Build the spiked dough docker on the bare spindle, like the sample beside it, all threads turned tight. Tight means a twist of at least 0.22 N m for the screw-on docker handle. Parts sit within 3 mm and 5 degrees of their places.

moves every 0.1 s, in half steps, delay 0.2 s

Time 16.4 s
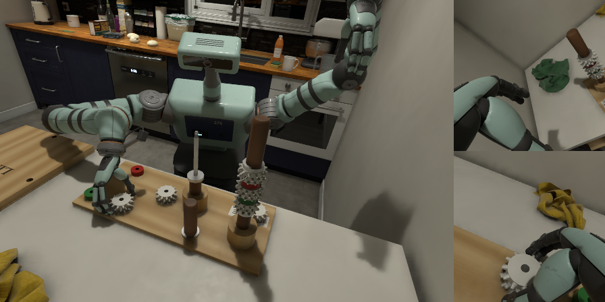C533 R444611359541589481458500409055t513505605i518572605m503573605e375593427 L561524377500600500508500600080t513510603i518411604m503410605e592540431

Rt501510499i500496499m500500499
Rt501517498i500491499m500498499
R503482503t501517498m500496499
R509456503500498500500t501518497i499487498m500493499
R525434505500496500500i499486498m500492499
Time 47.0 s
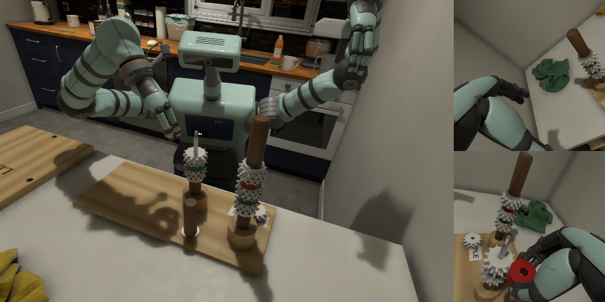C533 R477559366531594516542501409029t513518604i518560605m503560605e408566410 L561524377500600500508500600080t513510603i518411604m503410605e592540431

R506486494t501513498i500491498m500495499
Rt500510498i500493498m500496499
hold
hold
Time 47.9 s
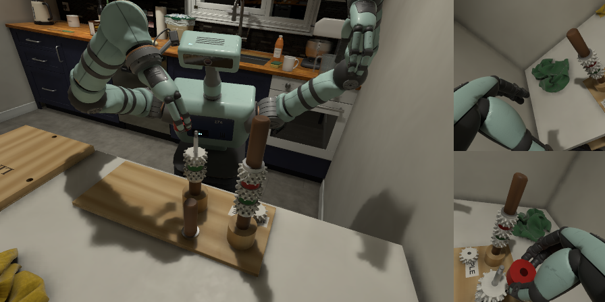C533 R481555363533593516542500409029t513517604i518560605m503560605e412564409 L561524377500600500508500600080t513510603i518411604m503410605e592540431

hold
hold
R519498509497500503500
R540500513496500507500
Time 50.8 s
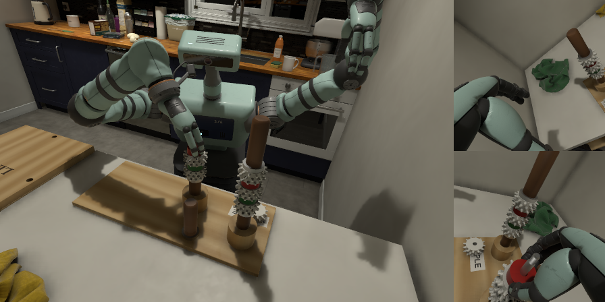C533 R488571365528595513543500410030t513517604i518560605m503559605e411573406 L561524377500600500508500600080t513510603i518411604m503410605e592540431

R521492508497498505500t500499500i500502500m500502500
R541490512493496512500t500498500i500503500m500503500
R561508515490490516500t500495500i500506500m500507500
R571532514489486518500t500490500i500511500m500511500
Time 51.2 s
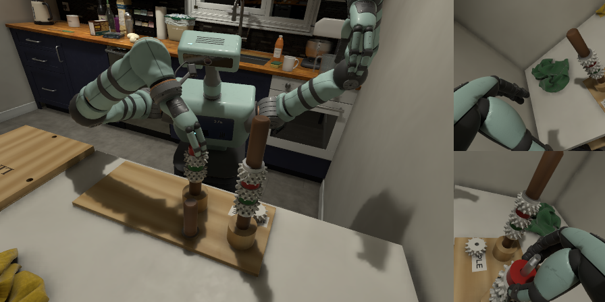C533 R490570365526596513545500411033t513515605i518561605m503561605e413571405 L561524377500600500508500600080t513510603i518411604m503410605e592540431

R570550510489486518500t500486500i500515500m500515500
R564560505489488518500t500487500i500513500m500513500
R559564501487492519500
R556564493485494519500e564530489
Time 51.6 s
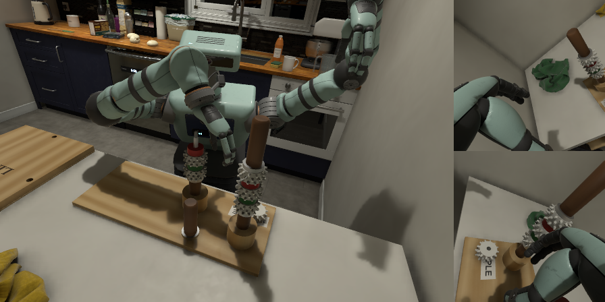C533 R504577367512599507553500415054t512506605i518573605m503573606e425570403 L562524377500600500508500600080t513510603i518411604m503410605e592540431

R555562483486496521500e565534493
R553560474486500521500
R545550470484500517500
R536538472488500514500
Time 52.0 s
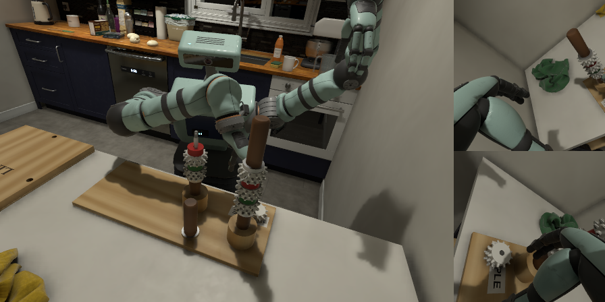C533 R517592364496600498557501418070t512498605i518580605m503581606e439576401 L561524378500600500508500600080t513510603i518411604m503410605e592540431

R523528480492500509500
R515518487494500506500
R505508494
hold
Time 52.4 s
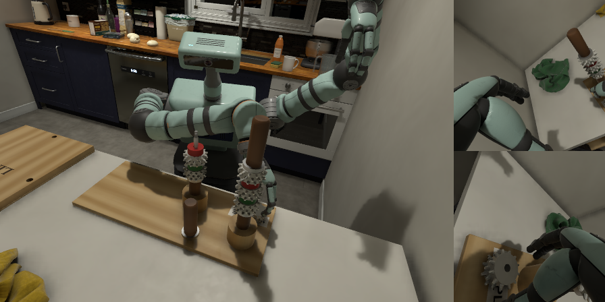C533 R526602358484598490557501418070t512498605i518580605m503581606e451579402 L562524377500600500508500600080t513510603i518411604m503410605e592540431

hold
hold
R499496502
R501508504t500504500i500496500m500496500
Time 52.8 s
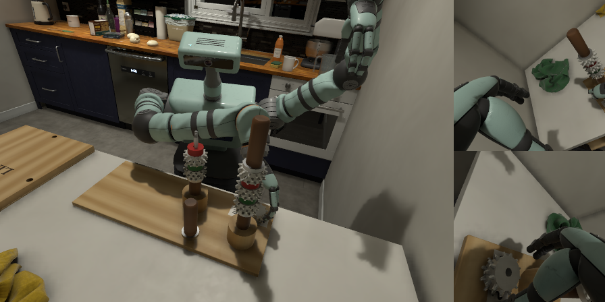C533 R527603357482598488557500418070t512498605i518580605m503581606e452580402 L561524377500600500508500600080t513510603i518411604m503410605e592540431

R507526508
R505532509t501500500i500499500m501500500
R502526506t500505500i500496500m500499499
R499516504t500501500i500499500m500499500
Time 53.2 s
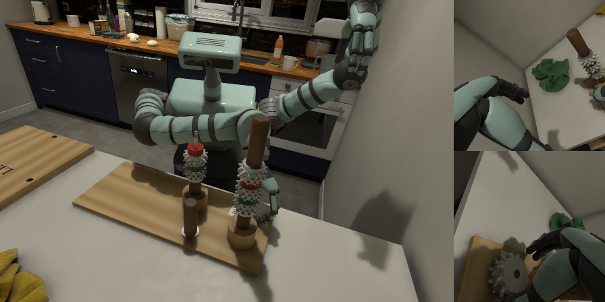C533 R528608357482598488557500418064t513501605i518577605m503578606e452583402 L562524377500600500508500600080t513510603i518411604m503410605e592540431

Rt500504500i500497500m500498500
Rt500499500i500501500
hold
hold
Rt500505500i500494500m500495500
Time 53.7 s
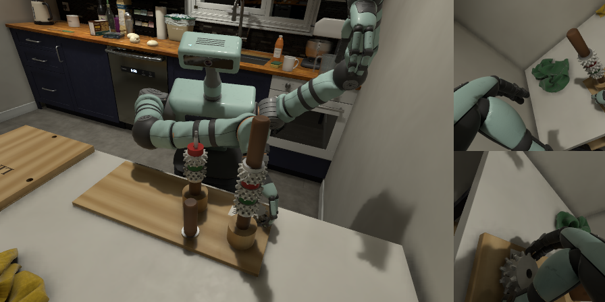C533 R528611358482598488557500418062t513502605i518576605m503577605e452584402 L561524377500600500508500600080t513510603i518411604m503410605e592540431

Rt500510500i500488500m500489500
Rt500510500i500489500m500488500
Rt500509500i500495500m500495500
Rt500499500i500499500m500500499
Rt500506499i500495499m500499499
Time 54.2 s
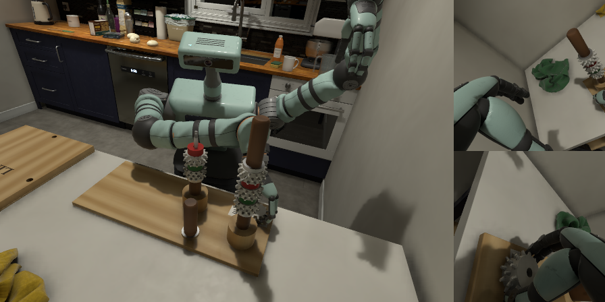C533 R528611358482598488557500418046t513508605i518567606m503567606e452584402 L561524377500600500508500600080t513510603i518411604m503410605e592540431

Rt501513499i499491499m500496499
Rt501518497i499489498m500494499
R497482503500498500500t501517498
R492454502500496500500t501519497i500486498m500493499
R481428506498492501500
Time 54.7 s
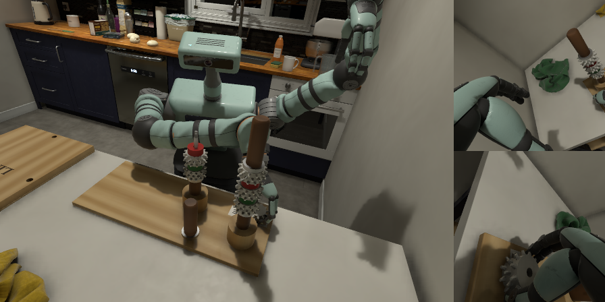C533 R528611358482598488557500418045t513509605i518567605m503567605e452584402 L561524377500600500508500600080t513510603i518411604m503410605e592540431

R466410512497488503500
R453402518497484503500i499487498
R444404521498482501500
R439408521502484499500
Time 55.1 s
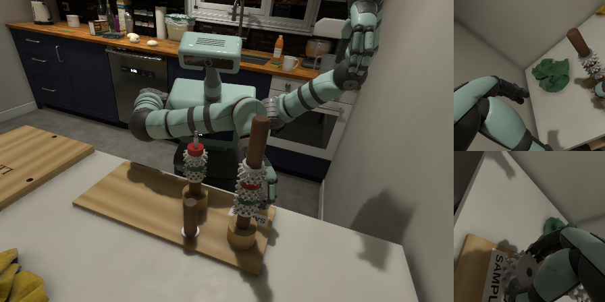C533 R523594359482597485563500423044t513509604i518566605m503566605e447574402 L562524377500600500508500600080t513510603i518411604m503410605e592540431

R439408519502484499500
R437406513502484499500
R439406504502484499500
R441414499502484499500
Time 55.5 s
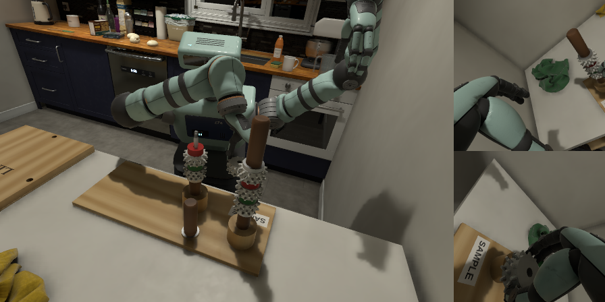C533 R512577362485597483572499430044t513509604i518566605m503566605e439568403 L561524377500600500508500600080t513510603i518411604m503410605e592540431

R444430496502486499500
R452448494502488499500
R463466495
R477480499500498500500
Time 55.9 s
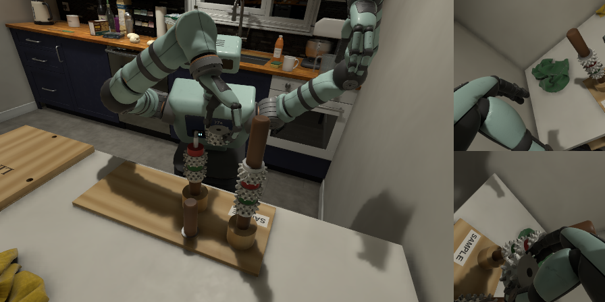C533 R499558362487598483580500440044t513509604i518566605m503566605e433560407 L561524377500600500508500600080t513510603i518411604m503410605e592540431

hold
R497496503
hold
hold
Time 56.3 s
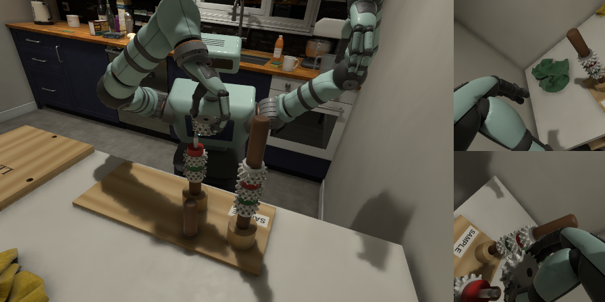C533 R494554361488598483582500442044t513509604i518566605m503566605e432558408 L561524377500600500508500600080t513510603i518411604m503410605e592540431

R481500514
R468504524
R471502521
R481502514
R492504509
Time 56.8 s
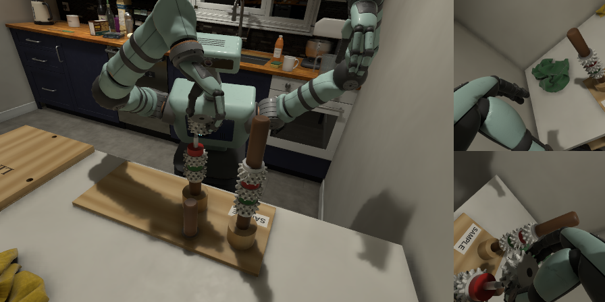C533 R491555363488598483582500442044t513509604i518566605m503566605e427559408 L562524377500600500508500600080t513510603i518411604m503410605e592540431

R497504505
R499502502
R499502502
R499506502
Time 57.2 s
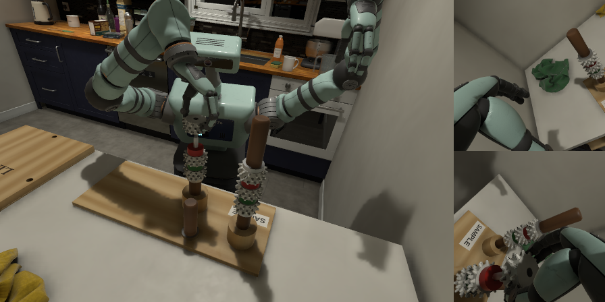C533 R488556365488598483582500442044t513509604i518566605m503566605e424560407 L562524377500600500508500600080t513510603i518411604m503410605e592540431

R499508502
R497510503t500519497m501494499
R497514503
R499518502
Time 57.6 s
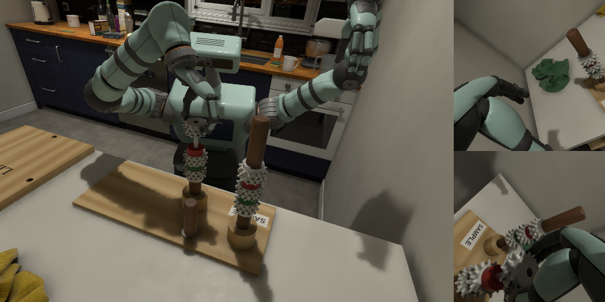C533 R489558365488598483582500442044t513509604i518566605m503566605e423561407 L561524377500600500508500600080t513510603i518411604m503410605e592540431

R499522502
R497520503500498500500
R497516503
R497512503
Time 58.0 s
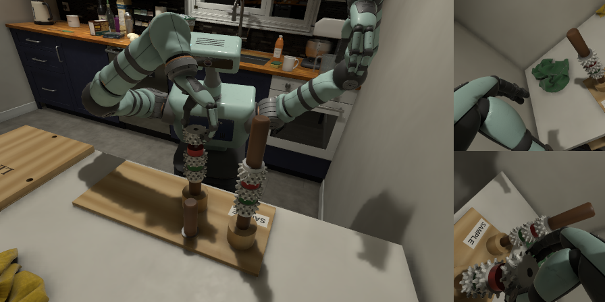C533 R489563365488598483582500442044t512509604i518566605m503566605e421564406 L561524377500600500508500600080t513510603i518411604m503410605e592540431

R499508502
hold
hold
hold
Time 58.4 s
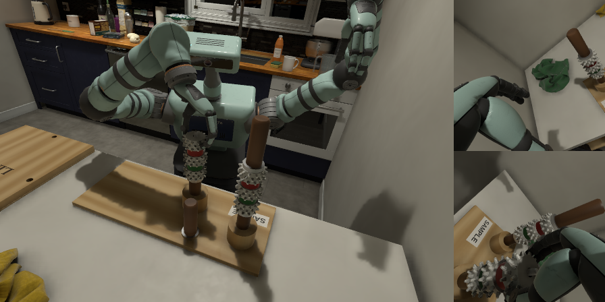C533 R488566365488598483582500443044t512509604i518566605m503566605e420567405 L561524377500600500508500600080t513510603i518411604m503410605e592540431

R497496503500498500500t501509499i500493499m500497499 L484516495500498508500t500495501i500505501m500505500
R497498503500496500500t500501500i500499500m500499500 L468536485501496516500
R499498502t500499500i500501500m500501500 L456552478502494527500i500506501m500505500
R498494501500498500500t500499500i500502500m500502500 L444562480502492533500t500495500i500504500m500505500
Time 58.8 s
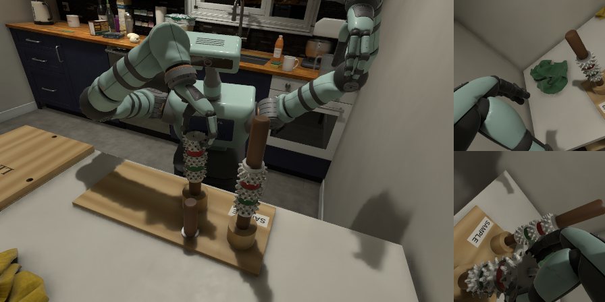C533 R488566365488598483583500444046t512508604i518567605m503566605e420567405 L558528376494600500507500600079t513507604i518415605m503414605e594543429

R492484486505496496500t500499500i500502500m500503500 L438564483501488537500t500491501i500505501m500502500
R484478469510492493500t500498500i500503500m500503500 L438562488500486540500t500498500i500501500m500502500
R487498450514484492500t500493500i500509500m500509500 L436562490500488540500t500494501i500504500m500503500
R495528437516476491500i500509500m500509500 L435562493497488539500t500502499i500499499m500502500
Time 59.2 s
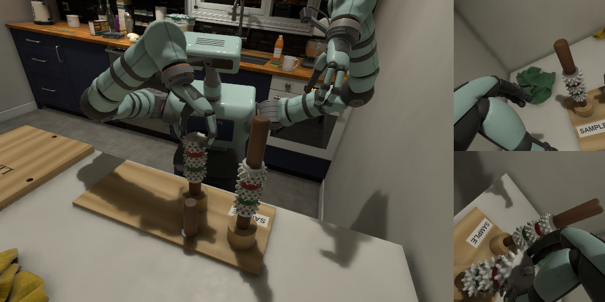C533 R488565362491599486584500446050t512507604i518569605m503569605e420567405 L546541371471596500499500600068t513500605i518420606m504418605e599551427

R505556442514474492500 L435564493497488539500
R511568455511474495500 L436564495498490540500
R510564464508478498500 L436566496496492541500t500502500i500499500
R505554469504484499500t501500500 L437568498495496539500
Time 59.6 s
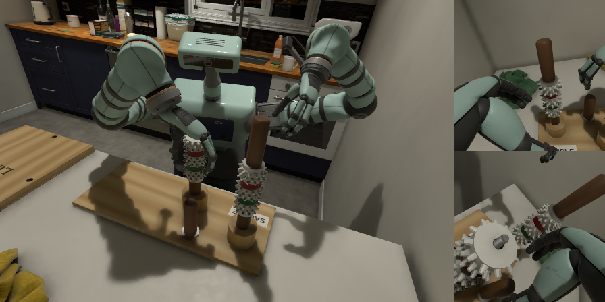C533 R488573350498600497593500463065t512500604i518578605m503578605e428572402 L531555369445583494490500599068t513501604i518420605m504420605e606559427

R497536476501490498500 L439570498495500539500
R493520483499494498500 L438574496495504539500
R493508492 L441578493497508539500
L445580492497512539500
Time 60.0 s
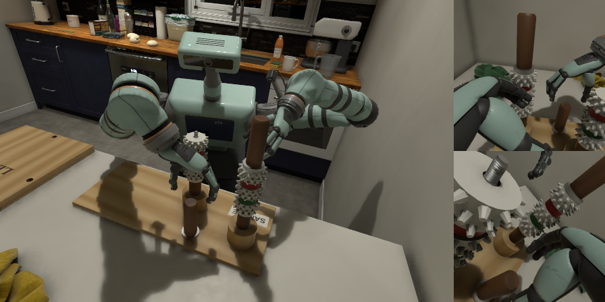C533 R489584343500600500596500473066t513500604i518578605m503578605e434577401 L517571367423563490487500599070t513502604i518419605m504420605e610567428

R497498505500500500500 L449580490497516539500
L453578491498518536500
L460568491500518534500
L467556493501514529500
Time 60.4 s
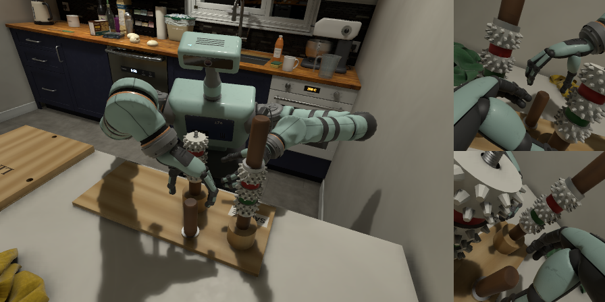C533 R488585342500600500597500474066t513500604i518578605m503578605e435577401 L505588365408538498498500600070t513502604i518419605m504420605e611577424

L476540497500510521500
L485524498500506515500
L490510501
L496500501499500502500
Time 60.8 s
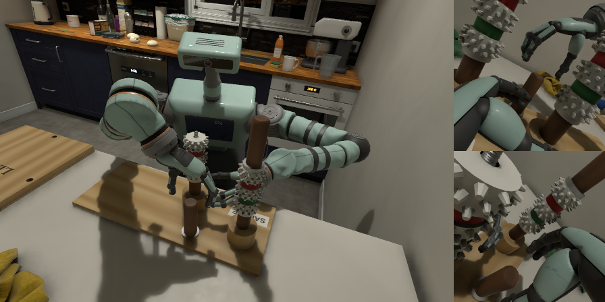C533 R488585342500600500597500474066t513500604i518578605m503578605e435577401 L499599364402520508508500600070t513502604i518419605m504420605e609593417

hold
hold
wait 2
R497496505 L497494505
hold
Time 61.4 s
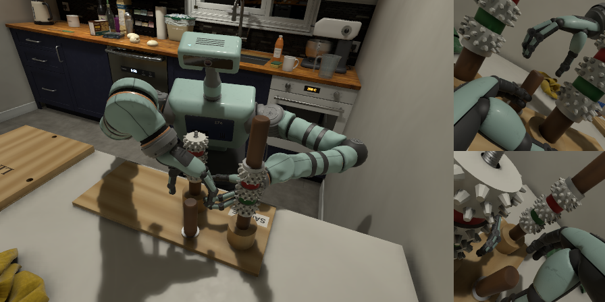C533 R488585342500600500597500474066t513500604i518578605m503578605e435577401 L498600363402517508509500600070t513502604i518419605m504420605e608597416

hold
hold
R500526506t500506500i500495500m500495500
R500550506
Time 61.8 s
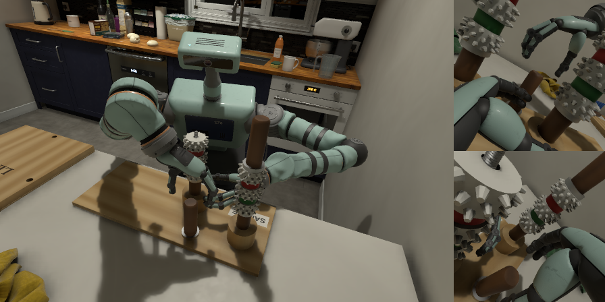C533 R488585342500600500597500474066t513500604i518578605m503578605e435577401 L498600364402517508509500600070t513502604i518419605m504420605e608597416

R497548505t500506500i500495500m500495500
R497532503t500505500i500495500m500495500 L497496503
R497514505t500501500i500499500m500499500
Rt500509500i499494500m500497500
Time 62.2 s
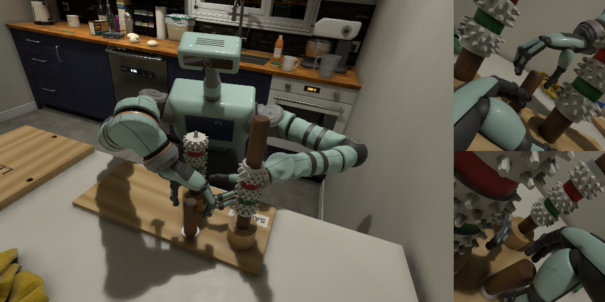C533 R489595342500600500597500474053t513507604i518572605m503572605e431586399 L498600364402517508508500600070t513502604i518419605m504420605e608597416

Rt500502500i500498500
Rt500508500i500495500m500496500
Rt500501500i500498500
Rt500506500i500492500m500493500
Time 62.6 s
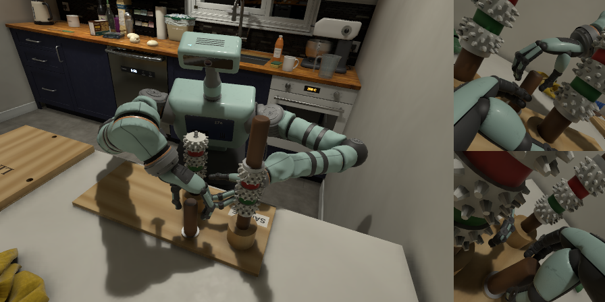C533 R489595342500600500597500474045t513511604i518568605m503570605e430587399 L498600364402517508508500600070t513502604i518419605m504420605e608597416

Rt500510500i500488500m500488500
Rt500507500i500492500m500491500
Rt500507499i500496499m500498499
Rt501515496i499491497m500497498
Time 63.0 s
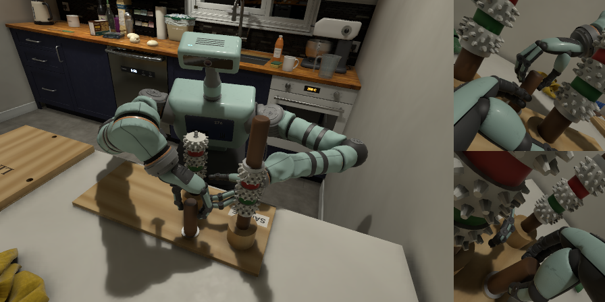C533 R489595342500600500597500474028t513519605i518559606m503560605e430587399 L498600364402517508509500600070t513502604i518419605m504420605e608597416

Rt502524492i499485495m500494498
Rt502524492i499483495m500493498
R497492503t503524491i500481494m500492498
R497470503500504500500t503524491
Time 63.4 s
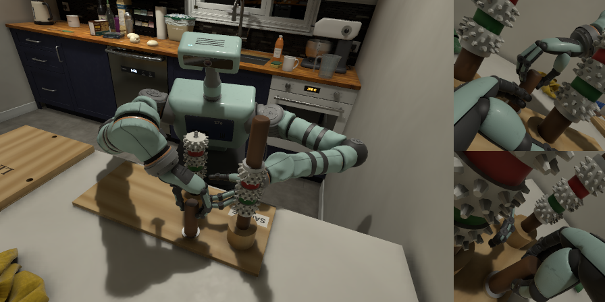C533 R489596342500600500597500474023t513523604i517558605m503558604e430587399 L498600364402517508508500600070t513502604i518419605m504420605e608597416

R495442504500508500500
R494418506498520501500t503521493i498484495m501494498
R491404513496530501500
R491400519496532501500
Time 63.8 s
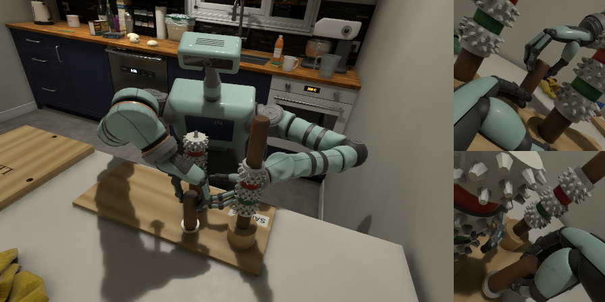C533 R488585342500600500594500466022t512523604i519558605m503557605e432578400 L498600364402517508508500600070t513502604i518419605m504420605e608597416

R492400521496532501500
R492400523496534501500t503520493i499484495
R493402525498534501500
R494406527500534500500
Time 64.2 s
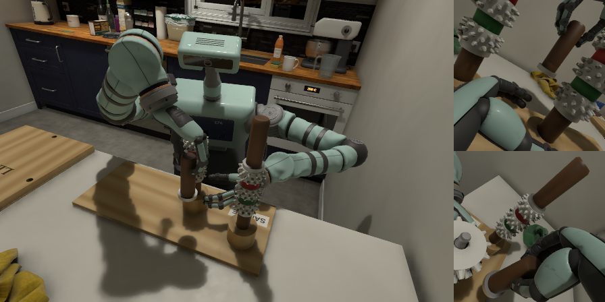C533 R487565345499600498584500447022t513523604i518558605m503557605e433568403 L498600364402517508509500600070t513502604i518419605m504420605e608597416

R495410533500536500500t502519494i498485496
R500426540502532499500
R505444544501526498500
R505464538501518498500t502518494m500495498
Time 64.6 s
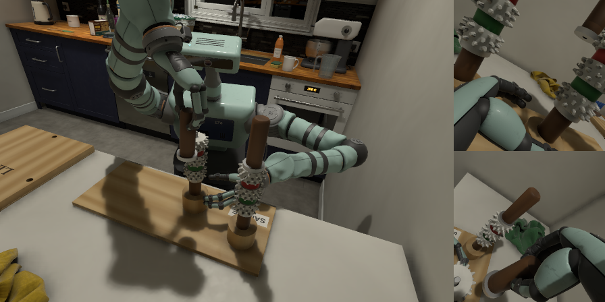C533 R486545351498600499567500426022t513523604i518558605m503557605e439552411 L498600364402517508509500600070t513502604i518419605m504420605e608597416

R504478528501510498500i499486495
R503488518t502517495i499486496
R499496509500502500500
Rt503519494
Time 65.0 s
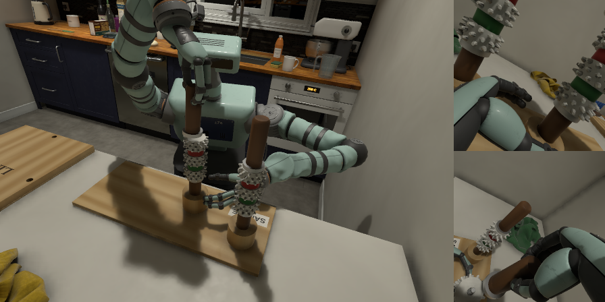C533 R488539358500600500558500418022t513522604i518558605m503557604e440546415 L498600364402517508509500600070t513502604i518419605m504420605e608597416

hold
L497496503
Ri499485495 L482496503e488500487
L468496506
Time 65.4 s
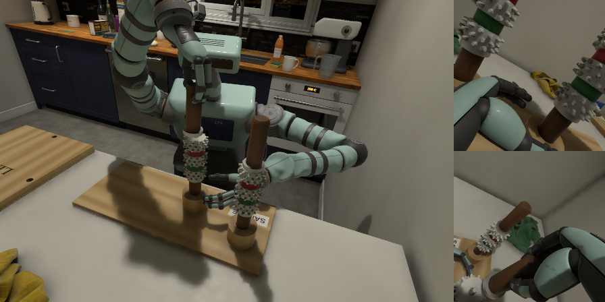C533 R488539358500600500557500418022t513522604i518558605m503557604e440546415 L498600364402517508508500600070t513502604i518419605m504420605e608597416

Rt502520493m501495498 L460498506
L456498507
Rt502521493i500484495 L450496507
L446496508
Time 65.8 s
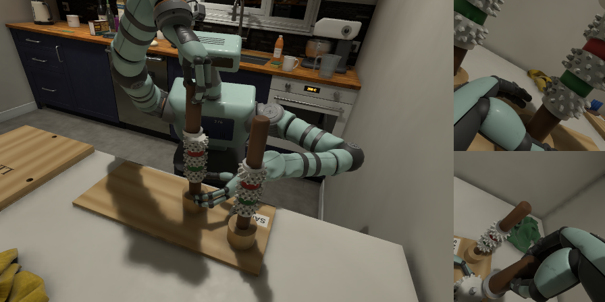C533 R488539358500600500557500418022t514522604i517558605m503557604e439546415 L491600364402517508509500600070t513502604i518419605m504420605e604599412

Rt502522493 L450498507
Rt502521493m500494498 L460496506
L470496505
L478496505
